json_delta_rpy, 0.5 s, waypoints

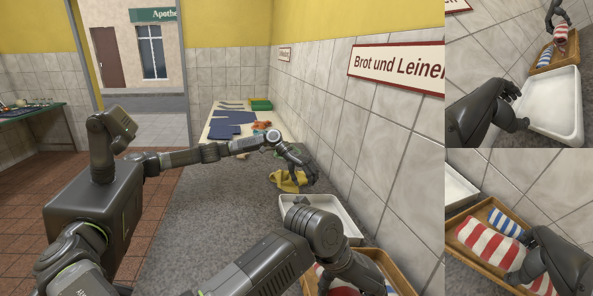R 665 -288 135, 0 0 -100, 100 -2 0, 61, tips 18 -2 124, 21 74 126, 4 73 126, -13 71 121, -28 69 109. L 742 158 111, 24 -35 -91, -51 75 -42, 50, tips 15 -14 125, 21 -80 126, 4 -79 126, -13 -80 121, -28 -82 109. Base. Camera 410 -572 604, 2 91 -41, 100 -3 -3

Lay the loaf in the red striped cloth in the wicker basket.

{"right": {"position": {"x": -9.4, "y": 0.4, "z": -16.1}, "rotation": {"roll": 0.0, "pitch": 0.0, "yaw": -0.5}, "grip": 0.48, "thumb": {"thumb_x": -1.9, "thumb_y": 16.7, "thumb_z": 0.8}, "index": {"index_x": -0.3, "index_y": -9.2, "index_z": -1.1}, "middle": {"middle_x": 0.5, "middle_y": -5.6, "middle_z": -1.6}, "ring": {"ring_x": -0.3, "ring_y": -2.7, "ring_z": 0.2}, "little": {"little_x": 0.0, "little_y": -0.3, "little_z": -0.4}}, "left": {"position": {"x": -0.2, "y": -0.1, "z": 0.2}, "thumb": {"thumb_x": 0.1, "thumb_y": 0.2, "thumb_z": 0.0}, "index": {"index_x": 0.0, "index_y": -0.2, "index_z": 0.0}, "middle": {"middle_x": 0.0, "middle_y": -0.1, "middle_z": 0.0}, "ring": {"ring_x": 0.0, "ring_y": -0.2, "ring_z": 0.0}, "little": {"little_x": 0.0, "little_y": -0.2, "little_z": 0.0}}}
